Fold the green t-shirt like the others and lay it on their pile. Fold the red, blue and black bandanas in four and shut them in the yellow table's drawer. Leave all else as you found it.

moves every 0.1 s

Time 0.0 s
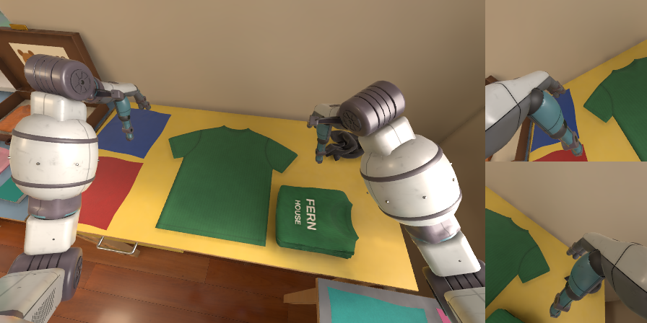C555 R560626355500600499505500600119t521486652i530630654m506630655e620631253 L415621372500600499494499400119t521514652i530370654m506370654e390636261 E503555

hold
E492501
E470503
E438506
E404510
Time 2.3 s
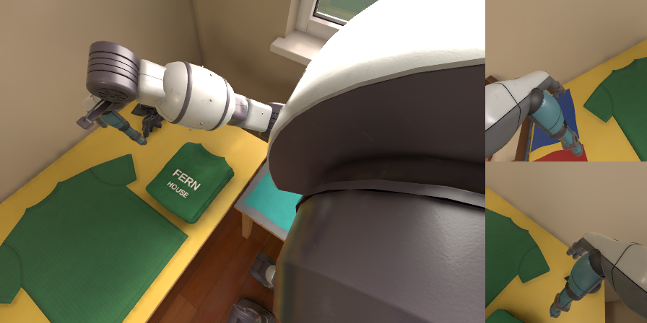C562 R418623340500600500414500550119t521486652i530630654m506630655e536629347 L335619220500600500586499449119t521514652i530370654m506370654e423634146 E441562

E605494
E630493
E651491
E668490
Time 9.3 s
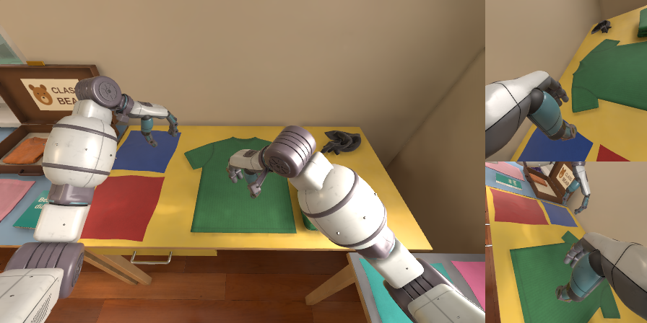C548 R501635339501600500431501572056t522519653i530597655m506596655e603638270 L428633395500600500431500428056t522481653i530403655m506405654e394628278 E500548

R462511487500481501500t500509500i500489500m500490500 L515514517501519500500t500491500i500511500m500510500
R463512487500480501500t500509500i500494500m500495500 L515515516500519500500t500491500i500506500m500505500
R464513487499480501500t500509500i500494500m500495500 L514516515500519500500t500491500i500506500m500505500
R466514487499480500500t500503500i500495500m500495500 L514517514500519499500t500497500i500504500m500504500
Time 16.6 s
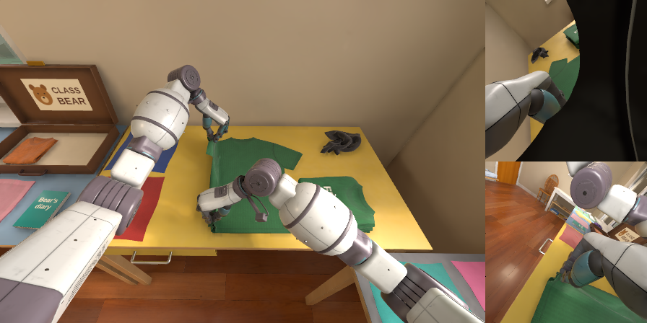C548 R477659325480598500402480500000t520549654i529564655m506562653e601640267 L475644408484599500401484500000t520452653i531439654m505440654e423611309 E500548

R513499500500500504500 L533497500500500504500
R512500500500500504500 L532500500500500504500e510491508
R512502500500500505500 L532504500500500503500e506489509
R512503500499500505500 L530507500500500503500e503487509
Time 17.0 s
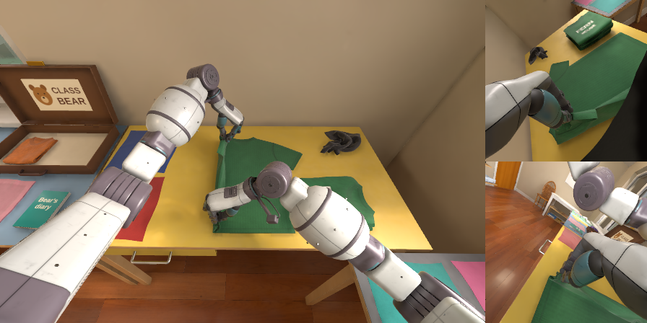C548 R482659325474596500404474500000t520549654i529564655m506562653e606640263 L487645408479598500402479500000t520452653i531439654m505440654e428608313 E500548

R511504500499500504500 L530510499500500503500e510492507
R511504500500500504500 L528512500500500503500
R511506500500500504500 L527515500500500503500
R510508500500500505500 L525518500501500503500
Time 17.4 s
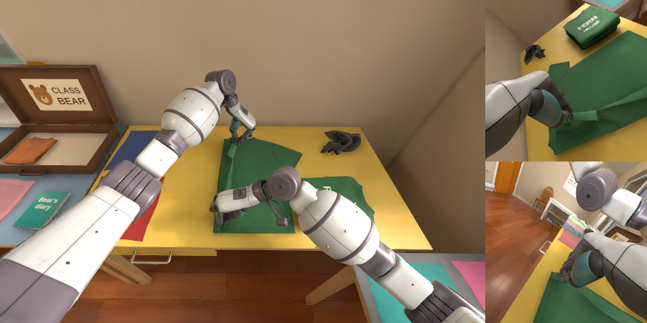C548 R486660325468595500405468500000t520549654i529564655m506562653e610640258 L498650408474597500403474500000t520452653i531439654m505440654e434605315 E500548

R508509500500500505500 L523520500501500503500t506466485
R508509500500500504500 L521522500500500503500
R507509500500500504500 L518523500500500503500
R506511500500500504500 L516525500500500504500
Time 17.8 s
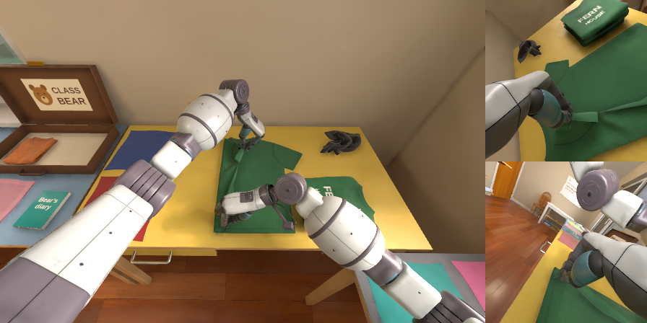C548 R488664325462593500407462500000t520549654i529564655m506562653e613640253 L506659408470595500405470500000t520452653i531439654m505440654e443605316 E500548

R505512500500500505500 L512526500501500504500
R504511500500501504500 L511524500501500503500
R503508499500501503500 L505517499
hold
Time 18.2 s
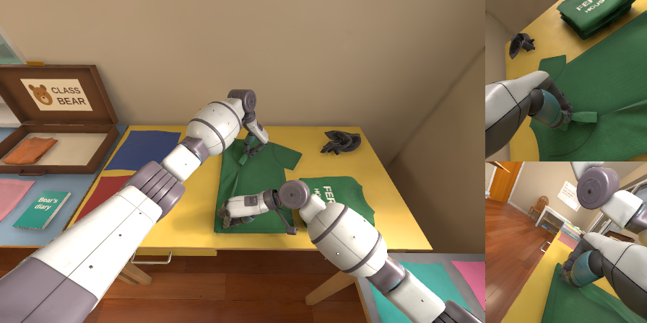C548 R490668325457591500409457501000t520549654i529564655m506562653e613642249 L510667408466594500406466500000t520452653i531439654m505440654e448606316 E500548

hold
R499500500
hold
hold
hold
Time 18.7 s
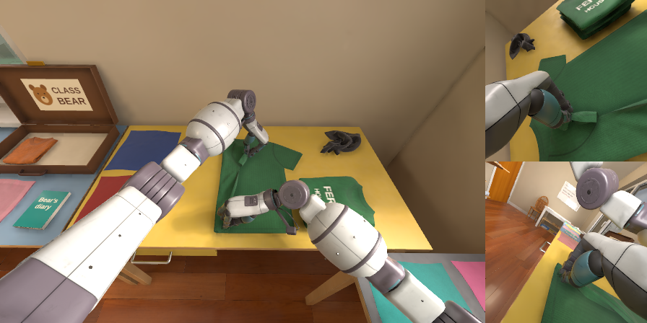C548 R490668325458591500409458501000t520549654i529564655m506562653e613642249 L509667408466594500406466500000t520452653i531439654m505440654e448607315 E500548

hold
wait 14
R501499500500499500500t506536484i499475489m501492496 L501499501t506467485i497522489m502510494
R502498500t504523491i500487494m500500498 L503498501t504479491i498510495m501501497
R503498500t502499497i500508500m500514500 L504497500t502501498i499491500m500486500
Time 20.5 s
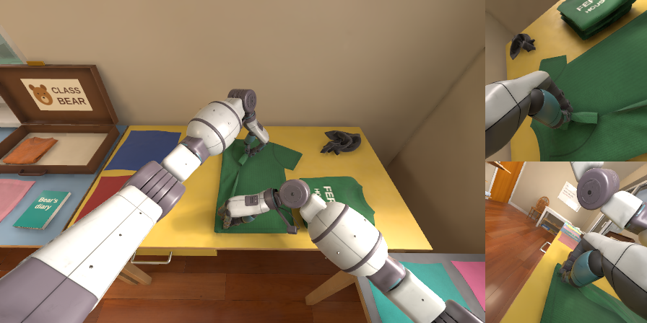C548 R490667325458591500409458500000t520550653i530565656m506564653e614641249 L510666408466594500406466500000t519451652i530437655m506437654e448606316 E500548

R503498500t501483500i499513499m499521501 L503498499t502516500i499481501m500478500
R503498500t502479500i499520500m500520502 L502498500t503520502i500479500m500480501
R503498500i500516499m500511501 L502498500i500484500
R503498500t500494500i500508500m500503500 L503497500t500506500i500494499m500496500
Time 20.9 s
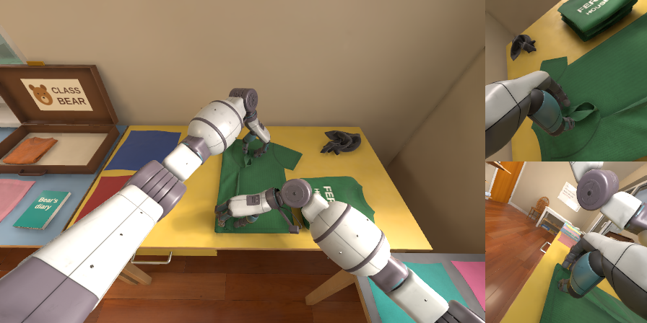C548 R491666325458591500409458500033t522531653i530585654m506585654e615641249 L511665408466594500406466500033t522469653i530416655m506415655e449606316 E500548

R503498500i500501500 L503498500t500501500i500499500
R503498500t500501500 L503497500t500499500m500501500
R503498500 L503498500
R503498500t500501500 L503497500
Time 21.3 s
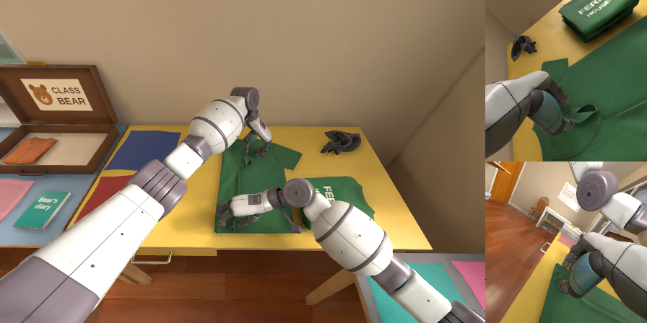C548 R493666325458591500409458500033t522531653i529585655m506585654e616640249 L513664408466594500406466500032t522468653i530416655m506416654e450606316 E500548

R503498500 L503498500
hold
hold
hold
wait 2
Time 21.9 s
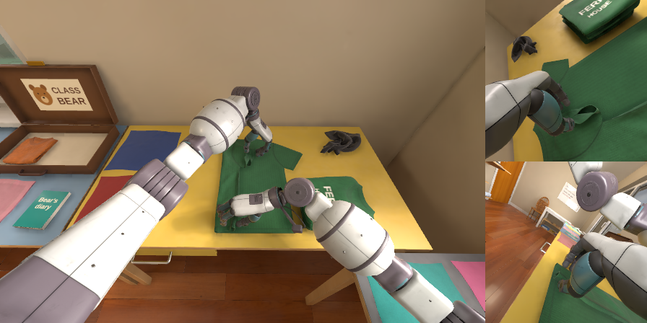C548 R493665325458591500409458500032t522532653i529585655m506585654e616640249 L513664408466594500406466500032t522468653i530416655m506416655e450605316 E500548

R495495500500500492500 L492496499500500495500
R490491500500500484500 L485492498500500489500
R487490501500500480500 L479492498500500485500
R487495500500500480500 L480496498500500484500
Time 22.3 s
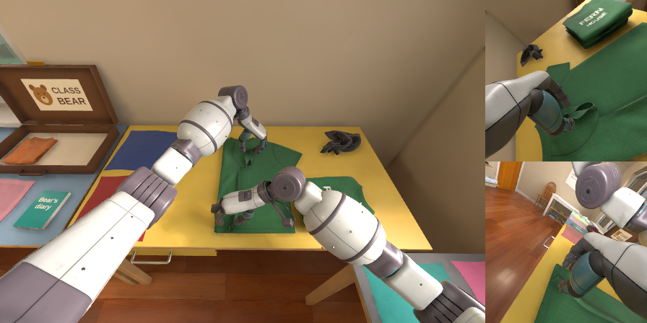C548 R491663325477597500403477500032t522532653i529585655m506585654e614638258 L508661407480598501402480500032t522468653i530416655m506416655e443609314 E500548

R488497500500500481500 L482499498499500484500
R488499500500500481500 L485502498499500484500
R487503500500500481500 L487507498500500482500
R488507500500500481500 L488511499500500482500
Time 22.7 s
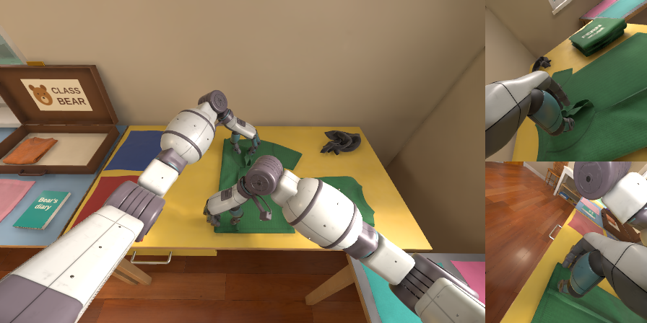C548 R487664325503600500400503500032t522532653i529585655m506585654e605635271 L503663406504600500400504500032t522468653i530416655m506416655e435616308 E500548

R496509500500500486500 L497513499500500487500
R507508501500500492500 L510511500500500493500
R518506500 L522508499500500497500
R523503499 L527503500
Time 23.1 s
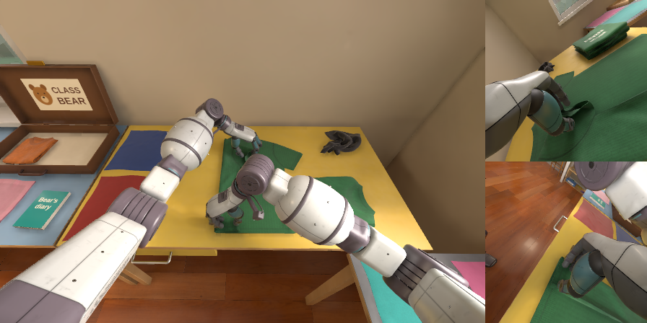C548 R491667325514599500401514500032t522532653i529585655m506585654e603634276 L508667406514599500401514500032t522468653i530416655m506416654e437619306 E500548

R524501499 L528500500
R524501500 L527500500
R524501501e518496489 L525501500
R525501500 L526500500
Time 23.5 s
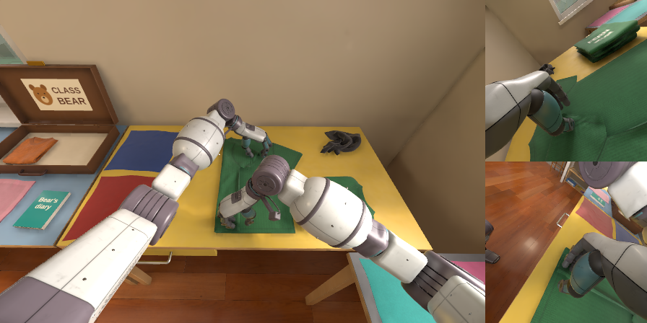C548 R500667325514599500401514500032t522532653i529585655m506585654e611632272 L519667406514599500401514500032t522468653i530416655m506416654e444618307 E500548

R526500499 L526500500
R527500500 L526500499
R527499500500500502500 L526499500500500502500
R526497500500500503500 L525496501500500504500
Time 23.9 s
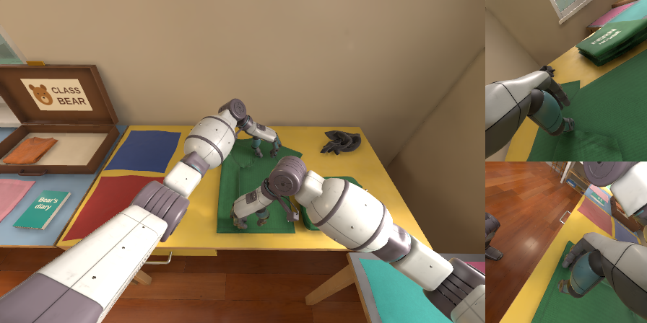C548 R511667325512599500401512500032t522532653i529585655m506585654e620629267 L530667406512599500401512500032t522468653i530416655m506416654e451616309 E500548

R527494500500500504500 L524493501501500505500
R527492500499500505500 L523491501501500505500
R525489500500500505500 L521489501500500504500e512487509
R524488500500500504500 L520487502500500504500e508482512
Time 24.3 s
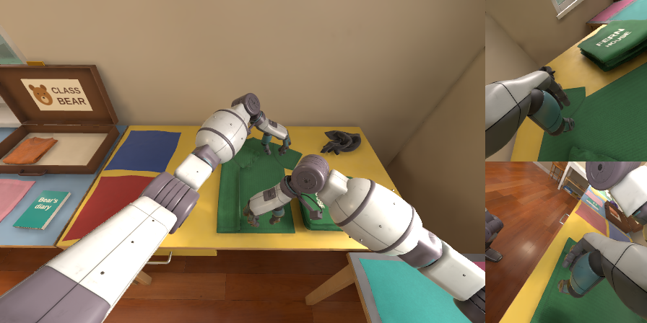C548 R521663325505600501400505500032t522532653i529585655m506585654e629625261 L538663407506600500400506500032t522468653i530416655m506416654e457612312 E500548

R523487500500500504500 L518487502500500504500e505481512
R523487500499500504500 L518486502500500504500e505480512
R518489500499500503500 L514488501500500503500e503483510
R512493500500500502500 L509492501500500502500e502488507
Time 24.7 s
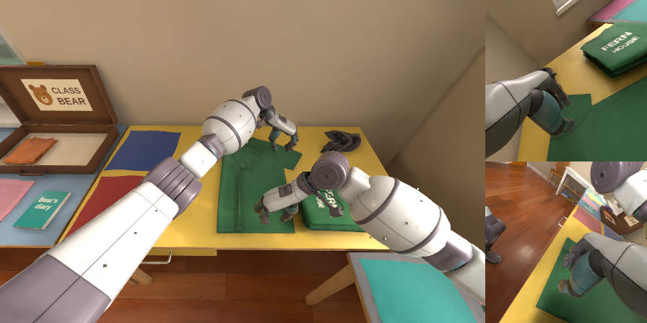C548 R529658325500600500400500500032t522532653i529585655m506585654e637620256 L544658408500600500400500500032t522468653i530416655m506416654e459604317 E500548

R505497500 Le500494503
R501499500
L500500500
hold
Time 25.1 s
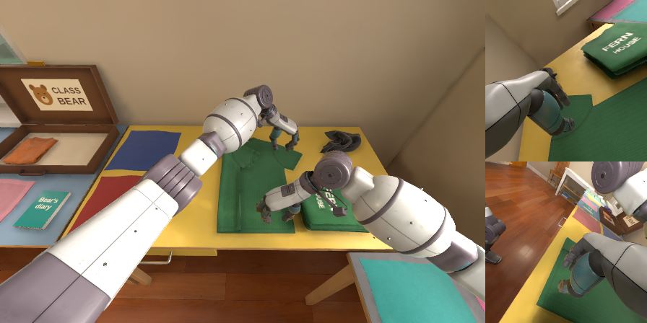C548 R530658325500600500400500500032t522532653i529585655m506585654e638619255 L545658408500600500400500500032t522468653i530416655m506416654e459602317 E500548

hold
hold
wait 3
R505501500 L509501500e505494503
R510502500 L518501500e510488506
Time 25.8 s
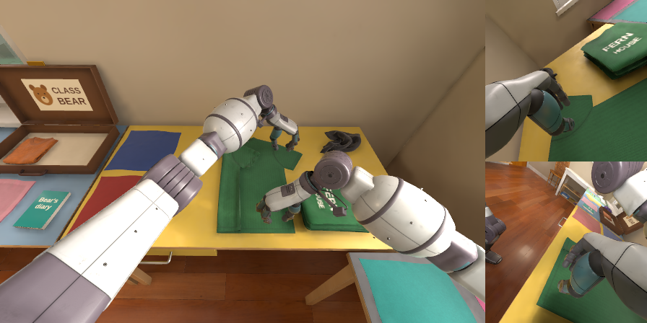C548 R530658325500600500400500500032t522532653i529585655m506585654e639619255 L546658408500600500400500500032t522468653i530416655m506416654e460602318 E500548

R513503500 L523502500e513485507
R513505500 L522504500e513485507
R511508500 L520508500e515487506
R510510500 L519509501e517487504
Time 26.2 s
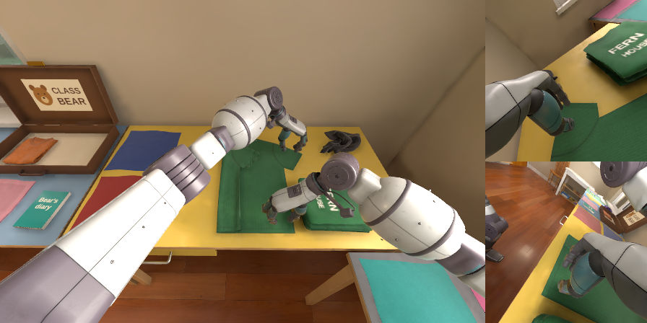C548 R535660325500600500400500500032t522532653i529585655m506585654e641617252 L555659408500600500400500500032t522468653i530416655m506416654e465596320 E500548

R509513499 L515514500e517490504
R508516500 L513516500e516490502
R505519500 L507520500e514494501
R503520500 L504520500e512496500
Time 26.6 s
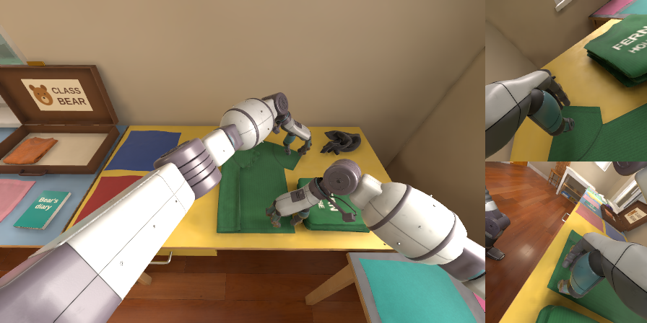C548 R538666325500600500400500500032t522532653i529585655m506585654e642617250 L560666408500600500400500500032t522468653i530416655m506416654e472592321 E500548

R501516500 L501516500e508497500
R500510500 L500511500e506499501
R500505500 Le502499501
hold
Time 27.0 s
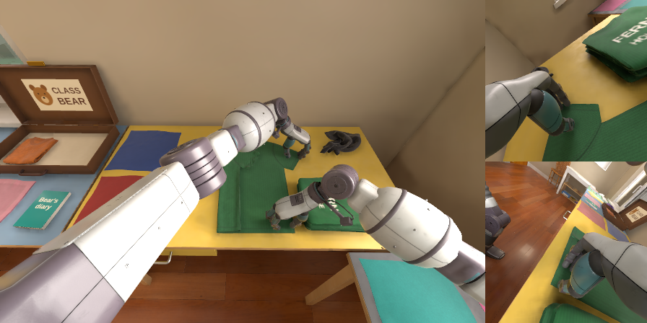C548 R538670325500600500400500500032t522532653i529584655m506584654e642618249 L560670408500600500400500500032t522468653i530416655m506416654e475591321 E500548

L500503500
Ri501500500
hold
R500502500t500503500i500496500m500497500 L499502500t500496500i500504500m500504500
R498502500t500504500i500495500m500496500 L498502500t500495500i500505500m500505500
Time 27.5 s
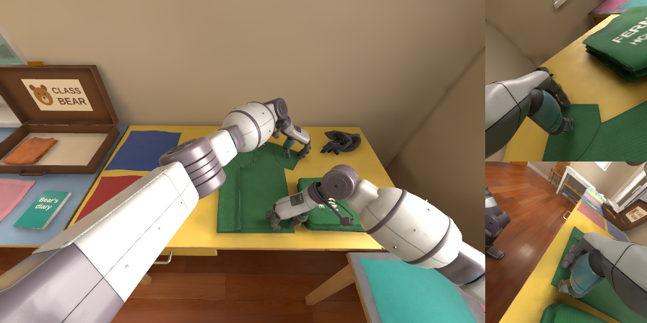C548 R538670325500600500400500500029t522533653i530582655m506583654e642618249 L560670408500600501400500500028t522467653i530418655m506418655e474591321 E500548

R497502500t500504500i500495500m500496500 L497503500t500495500i500505500m500505500
R496502500t500504500i500495500m500496500 L497503500t500495500i500505500m500505500e496498503
R496502500t500504500i500495500m500496500 L496503500t500495500i500505500m500505500e495497504
R496502500t500504500i500495500m500496500 L496503500t500495500i500506500m500505500e495498504
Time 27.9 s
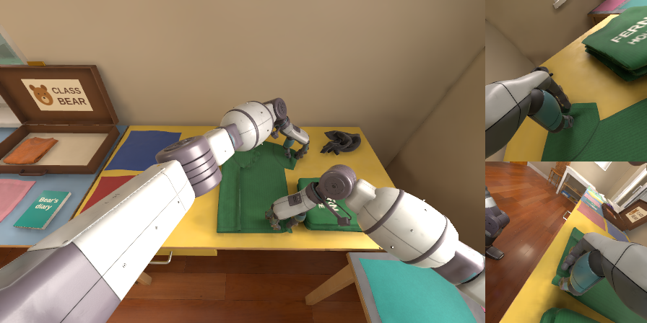C548 R537670325500600500400500500018t522538653i530576655m506577654e641619249 L559670408500600501400500500017t521461654i530424655m506424655e473590322 E500548

R496502501t500504500i500495500m500496500 L496503500t500495500i500506500m500505500e495500503
R496502501t500504500i500495500m500496500 L496503501t500495500i500506500m500505500e496498502
R496502500t500504500i500495500m500496501 L496503501t500494500i500506500m500505500e496498502
R496502500t500504500i500495500m500496501 L496503500t500494500i500506500m500505500e496499503
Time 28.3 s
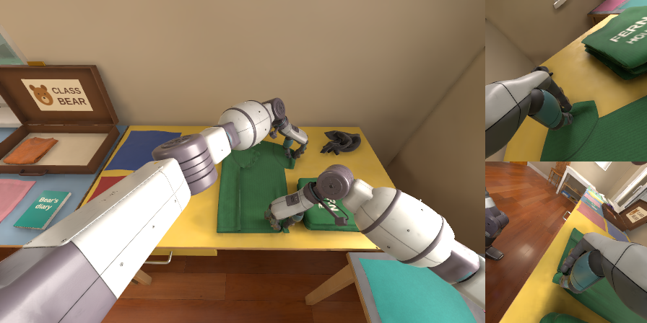C548 R535670325500600500400500500008t522542653i529569654m506571654e640620250 L558670409500600501400500500005t522456654i530431655m506431655e470589323 E500548

R496502500t500505500i500495500m500496500 L496503500t500494500i500506500m500506500e495499502
R496502501t500505500i500495500m500495500 L496503500t500494499i500507499m500506499e495498502
R497502501t500505500i500496500m500495500 L497503500t500493500i500506499m500506500e497498502
Rt500506500i500495500 Lt500494499i500503499m500505500e499500501
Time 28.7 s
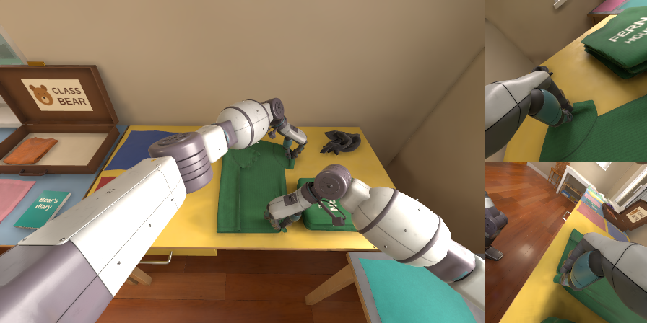C548 R534670325500600500400500500000t522545654i530564655m506565654e639621251 L557670408500600501400500500000t521453655i530434656m506437655e468588324 E500548

Rt500502499m500495500 Lt501484495i499513496m500504498
Rt500505499i500498500m500499500 Lt503471488i498521491m501509495
Rt501518494i500490496m500496498 Lt505461482i498527487m501512493
Rt503530489i499482492m501493496 Lt505461483
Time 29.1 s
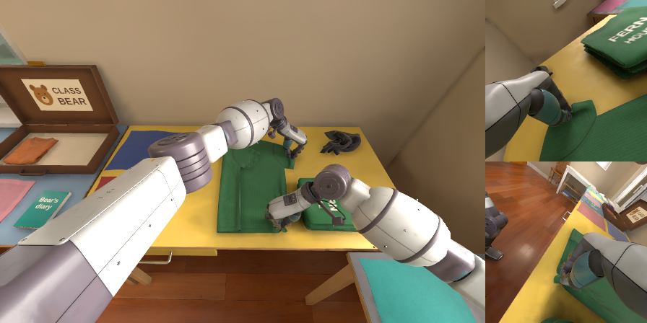C548 R534670325500600500400500500000t521545654i530562654m506563654e639621251 L556670408500600501400500500000t520451654i528434656m505438654e468588324 E500548

Rt505538483i498477488m501490494 L499503501t506462483
Ri498478489
R500502500
Rt506536484 Li498528487
hold
R500501500 L499501500
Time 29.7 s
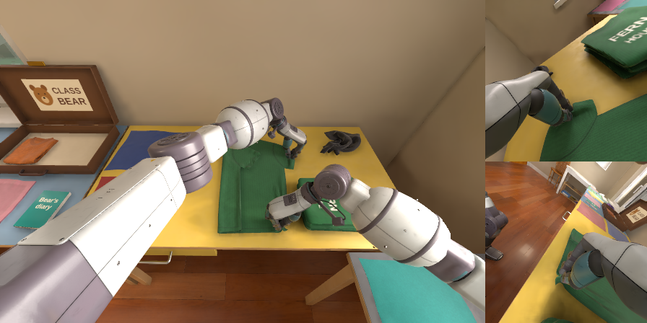C548 R534670325500600500400500500000t520549653i531561654m506560652e639621251 L556670409500600501400500500000t522451654i530434656m504440654e468588324 E500548

R499498500499500499500 L496492500499500499500e487496504
R498494500499500498500i497478489 L492481499499500498500e474493507
R496492500500500497500 L487472500500500497500
R494490500500500497500t507530486 L484470500500501497500
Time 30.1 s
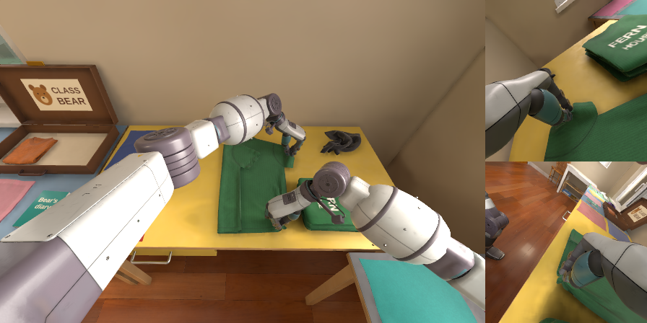C548 R533668325502600500400502500000t518553652i531561654m506560652e638620252 L554664408502600500400502499000t522451654i530434656m504441654e459586325 E500548

R493491499500500497500 L481472500500501497500
R494491500500500497500 L480474500499500497500
R494492500500500497500 L477477500499500497500
R493492501500500497500 L474479500499500497500e465494500
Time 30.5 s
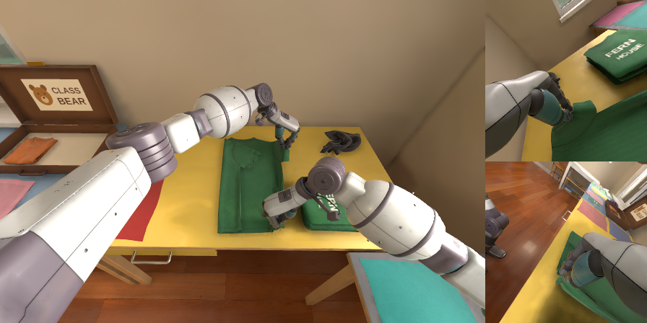C548 R531665325507600500400507500000t518553652i531561654m506561652e636621256 L546653408506600500400506500000t522451654i530434656m504441654e446584327 E500548

R491493500500501497500 L471481500500500497500e465495500
R491494499500500497500 L469484500500500497500e466497498
R490495500500500497500 L469487500499500497500e468500496
R491496501500500497500 L468491500499500497500e470501495
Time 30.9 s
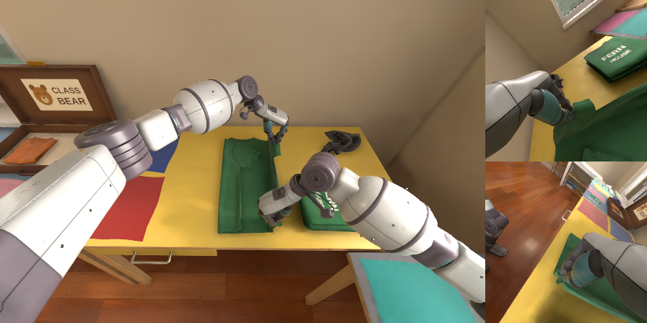C548 R527662325511599500401511500000t518553652i531561654m506561652e634621260 L534646408510599501401510500000t522451654i530434656m504441654e432582326 E500548

R491498500499500497500 L467495500499500497500e471503494
R491497500500500497500 L466496501500500497500e472503492
R490499499500500497500 L467500500500500497500e475506492
R490500500500500497500 L468503500500500497500e477506491
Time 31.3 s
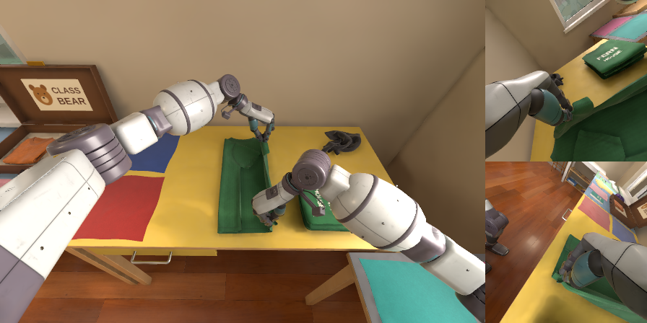C548 R524661325515599500401515500000t518553652i531561654m506561652e630623263 L521645408514599501401514500000t522451654i530434656m504441654e420584323 E500548

R491502500500500497500 L469507500499500497500e479508491
R491503500500500498500 L469511500499500497500e481509491
R491505500500500498500 L471515500500500497500e484511492
R492504501500500497500 L473515501500500497500e487510491
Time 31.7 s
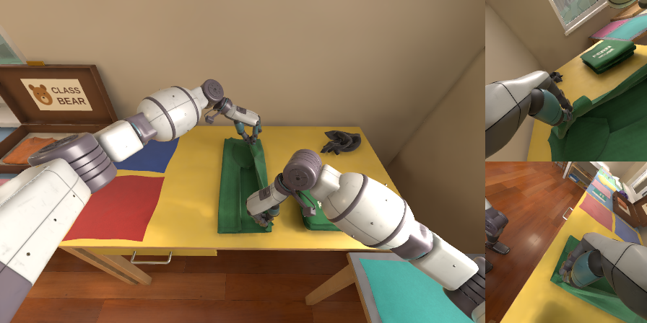C548 R520662325518598500402518500000t518553652i531561654m506561652e626624266 L509648408519598501402519500000t522451654i531434656m504441653e412587319 E500548

R493505500500500497500 L476519500500500497500e491511492
R494507500500500497500 L477522500500500497500
R494508500500500497500 L480523501500500497500
R494508500500500497500 L483525500
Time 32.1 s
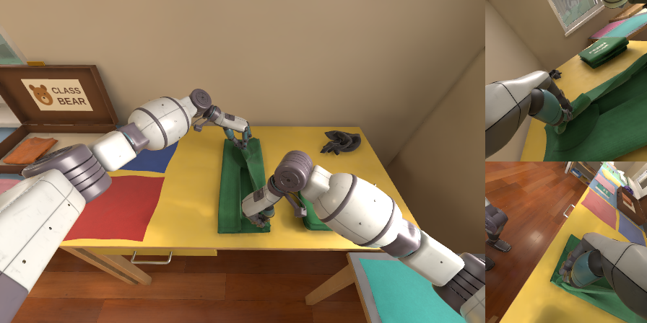C548 R518665325522597500403522500000t518553652i531561654m506561652e623626269 L499657408523597500403523500000t522451654i531434656m504441653e409592315 E500548

R496509500500500497500 L487526500500500498500
R497509499500500497500 L491525500500500498500
L495517500500500498500
hold
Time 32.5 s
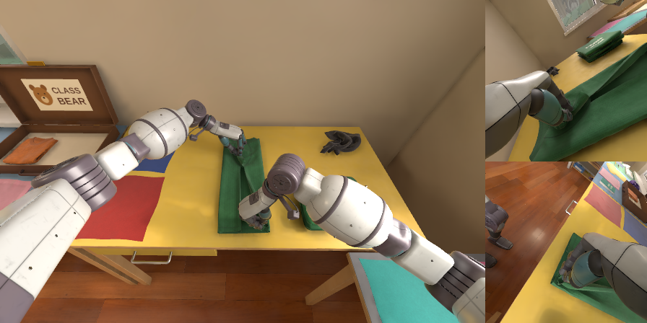C548 R516668324526597500403526500000t518553652i531561654m506561652e620627270 L496666408526597500403526500000t522451654i531434656m504441653e410598313 E500548

R500500500
hold
R500501500
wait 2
R501500501 L499500501
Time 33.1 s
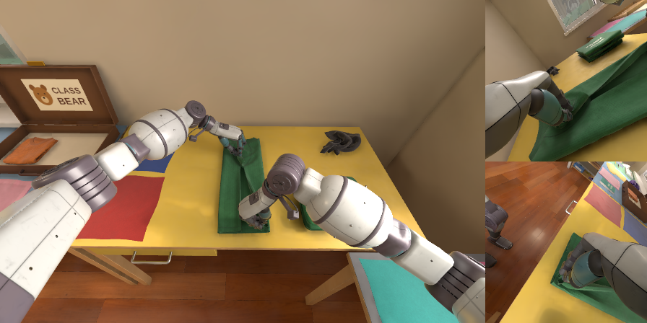C548 R516668325526597500403526500000t518553652i531561654m506561652e620627270 L495666408526597500403526500000t522451654i531434656m504441653e410598313 E500548

hold
hold
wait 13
R502498500 L504495500
R505496500 L508489500
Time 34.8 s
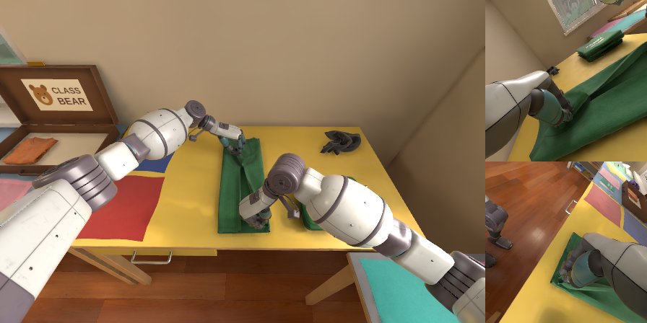C548 R517668325526597500403526500000t518553652i531561654m506561652e621627270 L496665408526597500403526500000t522451654i531434656m504441653e410597313 E500548

R507495500 L512486500
R507496500 L512487499e501493505
R507497500 L514490499e502493505
R507498500 L514492500
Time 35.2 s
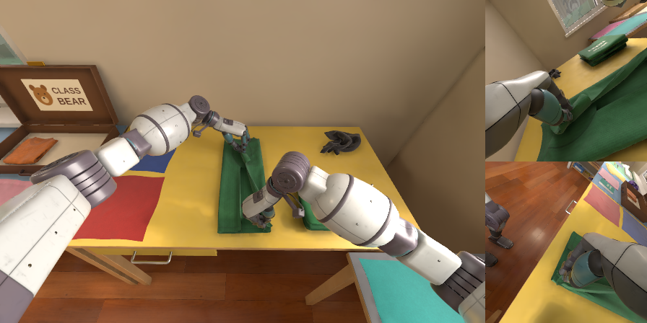C548 R520666325526597500403526500000t518553652i531561654m506561652e623625269 L500660408526597500403526500000t522451654i531434656m504441653e410595315 E500548

R507500500 L516498500
R506501500 L515502501
R504504500 L510508500
R500506500 L503514500
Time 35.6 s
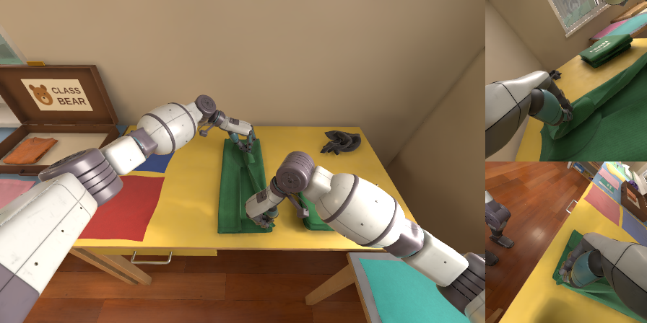C548 R522666325526597500403526500000t518553652i531561654m506561652e624624268 L506661408526597500403526500000t522451654i531434656m504441653e414595316 E500548

R496506500 L495515500
R493505500 L491513500
R494503500 L490509500
R495502499 L493506500
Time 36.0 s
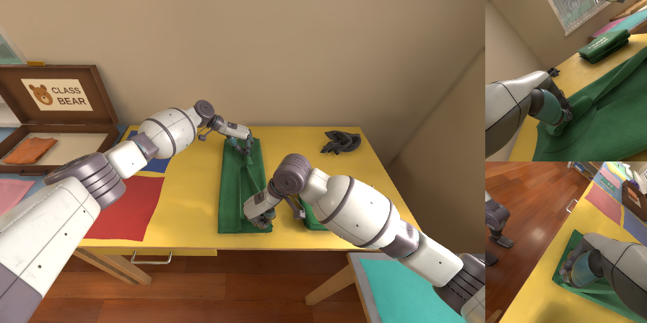C548 R520668325526597500403526500000t518553652i531561654m506561652e623626268 L503666408526597500403526500000t522451654i531434656m504441653e415598315 E500548

L497502500
hold
hold
hold
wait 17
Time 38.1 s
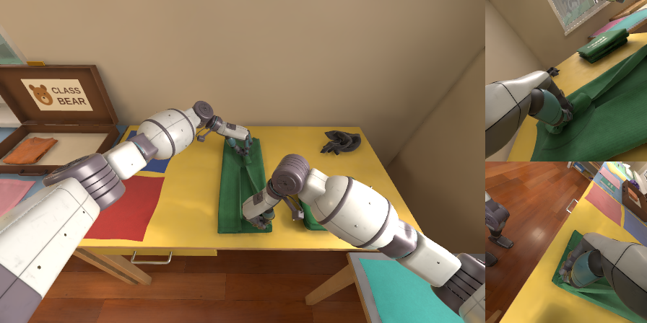C548 R519668325526597500403526500000t518553652i531561654m506561652e622626268 L503666408526597500403526500000t522451654i531434656m504441653e414598315 E500548

L495500500
R499500500 L490500500
R498500500 L487500500
L488500500
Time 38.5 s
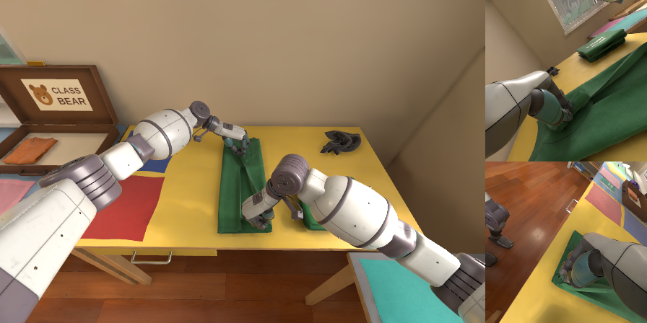C548 R519668325526597500403526500000t518553652i531561654m506561652e622626269 L499666408526597500403526500000t522451654i531434656m504441653e413598314 E500548

R499500501 L491500500
L494500500
L497501500
hold
